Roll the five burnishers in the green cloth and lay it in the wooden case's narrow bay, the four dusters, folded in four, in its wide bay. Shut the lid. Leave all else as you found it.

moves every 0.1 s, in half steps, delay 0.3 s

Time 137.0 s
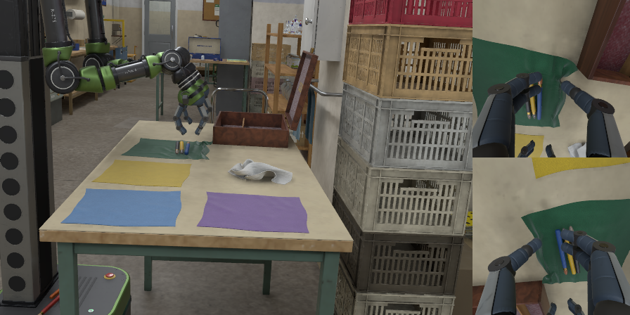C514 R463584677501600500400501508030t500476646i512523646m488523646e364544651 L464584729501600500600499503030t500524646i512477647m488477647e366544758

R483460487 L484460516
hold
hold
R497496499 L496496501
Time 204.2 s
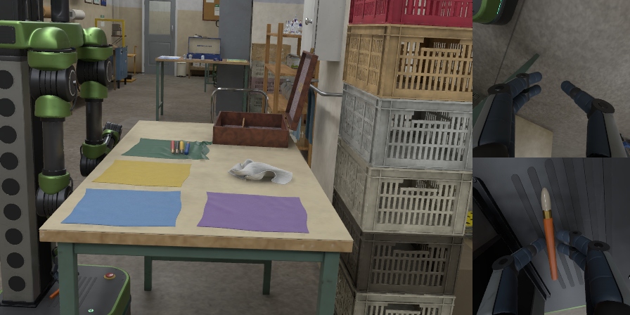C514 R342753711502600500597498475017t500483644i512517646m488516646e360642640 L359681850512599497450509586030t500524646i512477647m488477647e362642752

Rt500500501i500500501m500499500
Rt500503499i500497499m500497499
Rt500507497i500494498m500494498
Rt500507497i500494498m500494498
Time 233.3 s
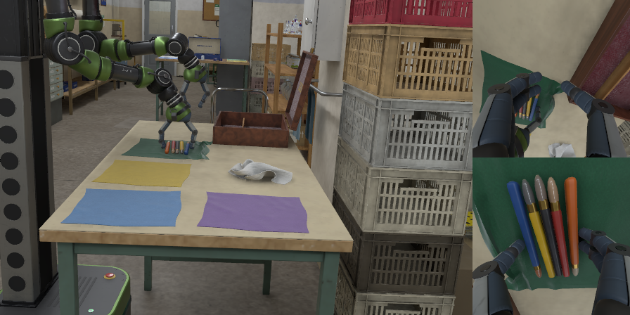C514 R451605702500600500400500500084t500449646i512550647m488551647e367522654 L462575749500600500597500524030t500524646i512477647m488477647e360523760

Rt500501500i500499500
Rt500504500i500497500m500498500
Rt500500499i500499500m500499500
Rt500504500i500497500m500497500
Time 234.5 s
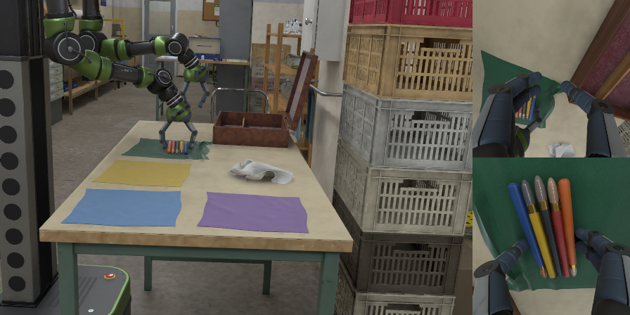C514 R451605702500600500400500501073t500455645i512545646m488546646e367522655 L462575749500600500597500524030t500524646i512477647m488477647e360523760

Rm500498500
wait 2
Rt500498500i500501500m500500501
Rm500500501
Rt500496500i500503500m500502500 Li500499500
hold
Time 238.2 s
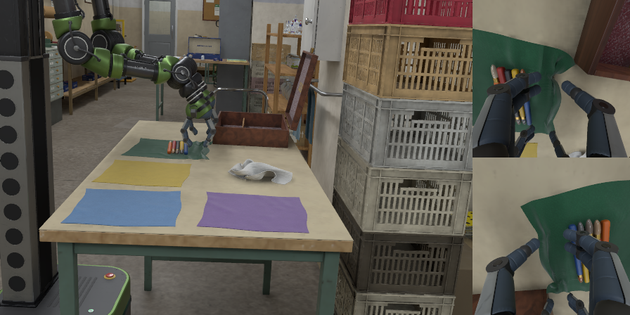C514 R471599684500600500400500507035t500474645i512526647m488527647e375521655 L471597722500600501600500503031t500525646i512476647m488477647e376521754

Rt500499500
hold
hold
hold
R499498503
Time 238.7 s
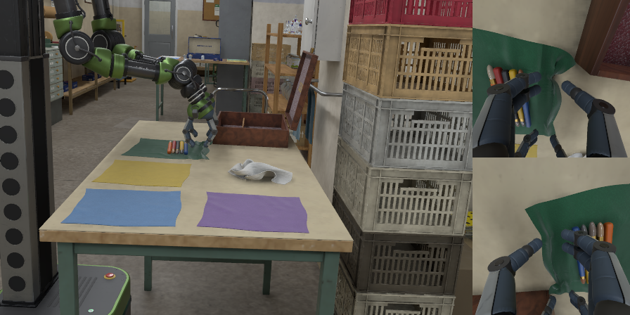C514 R472599683501600500400501507031t500475645i512524646m488524647e376521655 L472598722500600501600500503031t500525646i512476647m488477647e376521754

hold
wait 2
R496504501 L498502501
R496508501 L496508499
R498512501 L496514499
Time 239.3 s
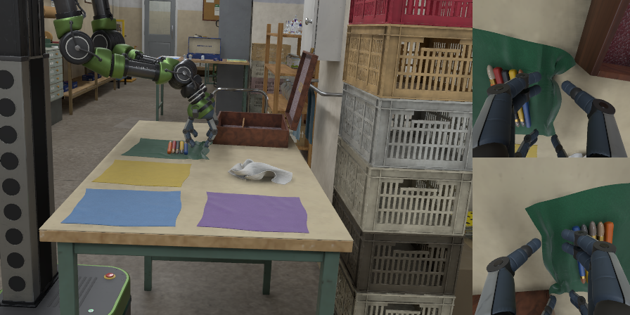C514 R472599683501600500400501507032t500475645i512524646m488524647e376521655 L472598722500600501600500503031t500525646i512476647m488477647e376521754

R498514501 L493518498
R498518501 L493522498498500501500
R497520499 L493522498
R497520499501502502500 L494524500
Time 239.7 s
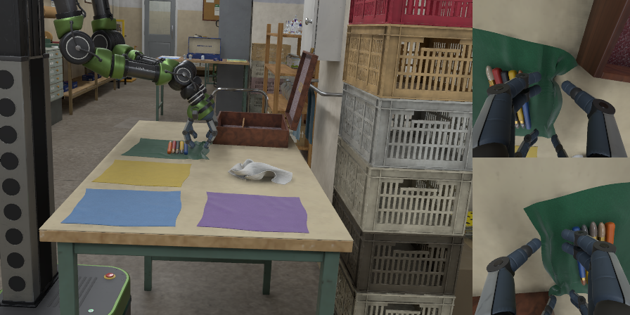C514 R472601684501600500400501507032t500475645i512524646m488524647e376521656 L471600722500600501600500503031t500525646i512476647m488477647e376521754

R497518499 L496520499
R498516501 L496518499
R498512501 L496514499
hold
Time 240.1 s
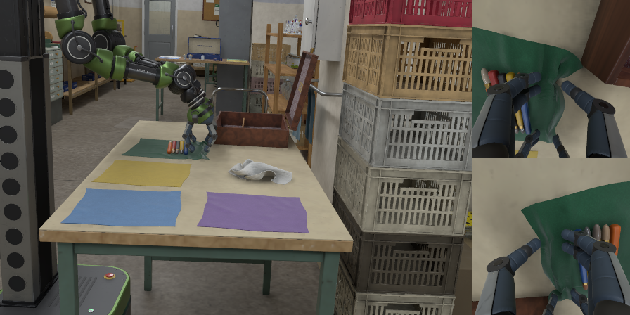C514 R472604683500600500400500508032t500475645i512524646m488524647e377521656 L470603722500600500600500503031t500525646i512476647m488477647e377521753

hold
R498500501
hold
hold
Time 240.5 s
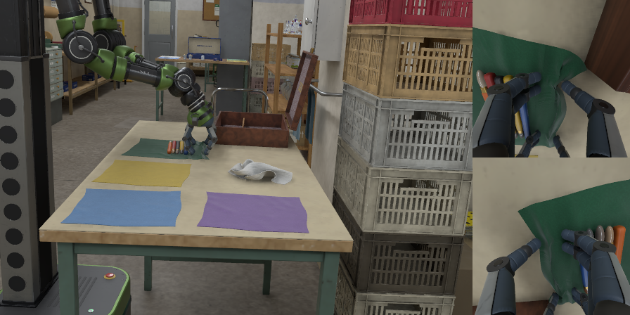C514 R472606684500600500400500508032t500475645i512524646m488524647e378521656 L470605721500600500600500503031t500525646i512476647m488477647e377521753

hold
hold
L498500501
R497502499
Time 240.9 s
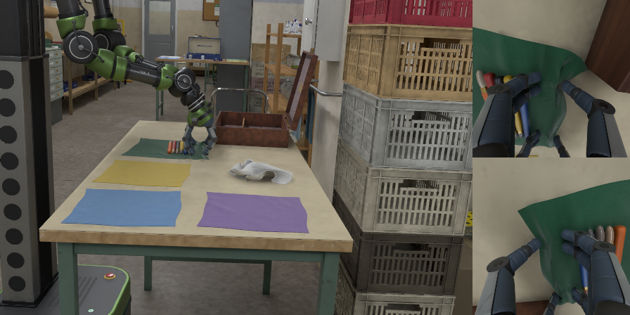C514 R472606684500600500400500508032t500475645i512524646m488524647e378521656 L470605721500600500600500503031t500525646i512476647m488477647e377521753

L497502499
R497504499
R498504501
hold
L498500501
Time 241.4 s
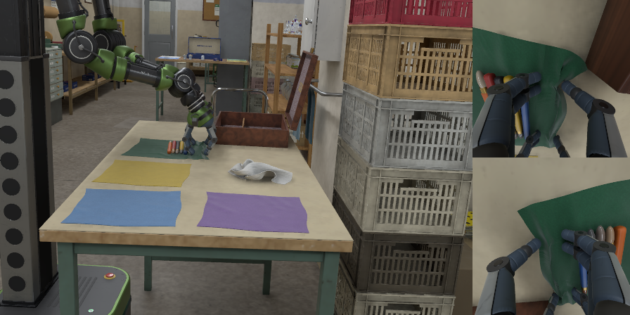C514 R472606683500600500400500508032t500475645i512524646m488524647e378520656 L470606721500600500600500503031t500525646i512476647m488477647e377521753

L500502500
Lm500499500
hold
hold
Rt500503500i500497500m500496500 Lt500496500i500504500m500504500
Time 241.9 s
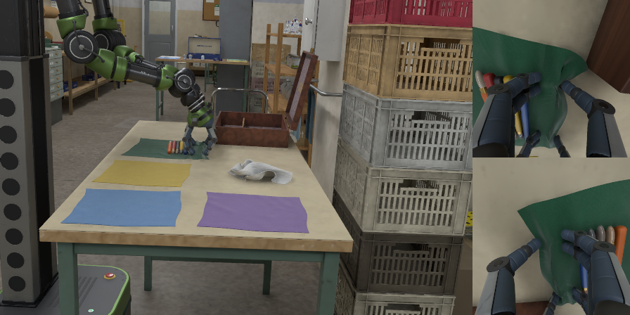C514 R472606684500600500400500508032t500475645i512524646m488524646e379520656 L470606721500600500600500503031t500525646i512476647m488477647e378521753

Rt500504500i500496500m500495500 Lt500495500i500505500m500505500
Rt500504500i500496500 Lt500495500m500505500
Rt500504500i500496500m500495500 Lt500495500i500505500m500505500
R497502499t500504500i500496500m500496500 Lt500495500i500505500m500505500
Rt500504500i500496500m500496500 L496502501t500495500i500505500m500505500
Rt500504500i500496500m500496500 Lt500495500i500505500m500505500
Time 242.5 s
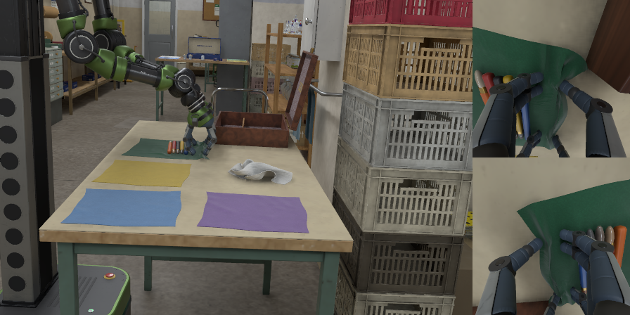C514 R472606684500600500400500508025t500478645i512520646m488520646e379520656 L470606721500600500600500503023t500521646i512480647m488481647e378521753

R497504499t500504500i500496500m500496500 Lt500495500i500505500m500505500
Rt500504500i500496500m500496500 Lt500495500i500505500m500505500
Rt500504500i500496500m500496500 Lt500495500i500505500m500505500
Rt500504500i500496500m500496500 Lt500495500i500505500m500505500
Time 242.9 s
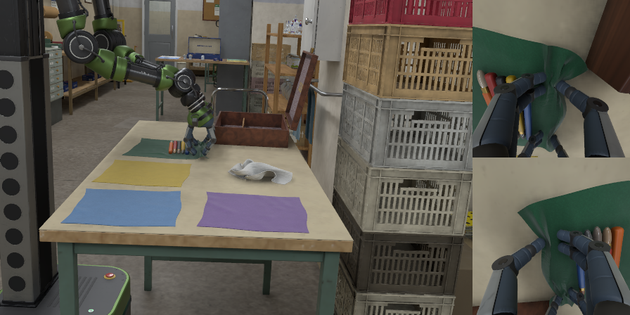C514 R472606684500600500400500508017t500483645i512516646m488517646e379520656 L470606721500600500600500503013t500515646i512485647m488486647e378521753

R497502499t500504500i500496500m500496500 Lt500495500i500505500m500506500
Rt500504500i500496500m500496500 Lt500495500i500505500m500506500
Rt500504500i500496500m500496500 Lt500494500i500505500m500506500
R497504499t500504500i500496500m500495500 Lt500494500i500506500m500506500
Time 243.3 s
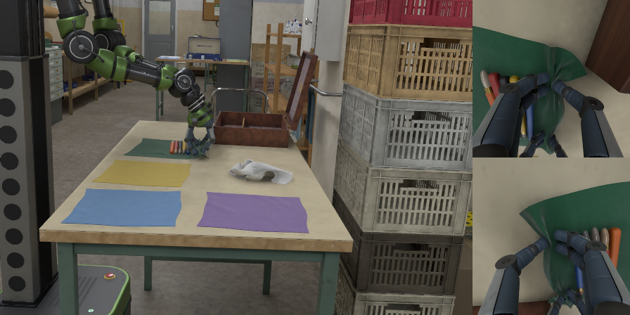C514 R472606684500600500400500508008t500487645i512512646m488513646e379520656 L470606721500600500600500503002t500510646i512490647m488491647e378521753

Rt500504500i500496500m500495500 Lt500494499i500506499m500506499
Rt500504500i500496500m500495500 Lt500496498i500503498m500504498
Rt500504500i500496500m500495500 L498504501t500491496i500507497m500508497
Rt500505500i500495500m500495500 L498502501t500488495i500509496m500510496
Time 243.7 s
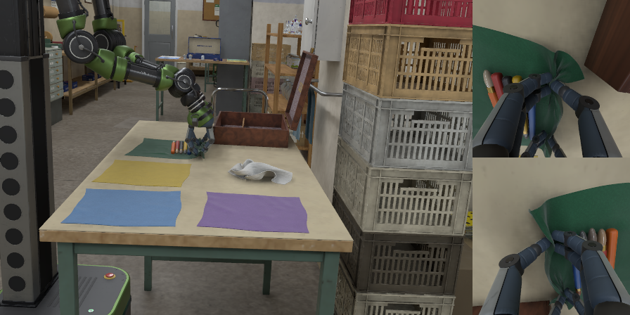C514 R472606684500600500400500508000t500491645i512508646m488509646e379520656 L470606721500600500600500503000t500507647i512493648m488494648e378521753

Rt500505500i500495500m500495500 Lt500488495
R496504499t500501500i500494500m500499500
R496504499t500505498i500495498m500495498
Rt500509496i500492497m500492497
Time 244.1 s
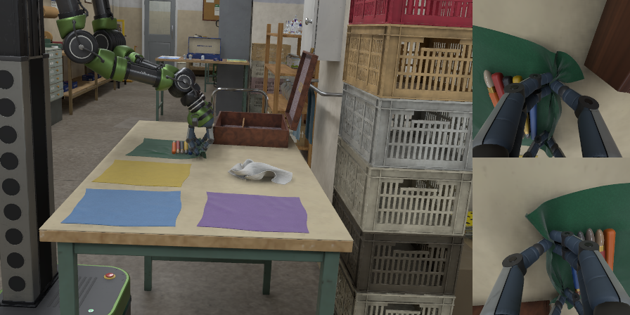C514 R472606684500600500400500508000t500494646i512506647m488506647e379520656 L470606721500600500600500503000t500507647i512494648m488494648e378521753

Rt500511495i500492496m500491496 L498504501
R497502499
L496502501
hold
R498504501
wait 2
L498502501
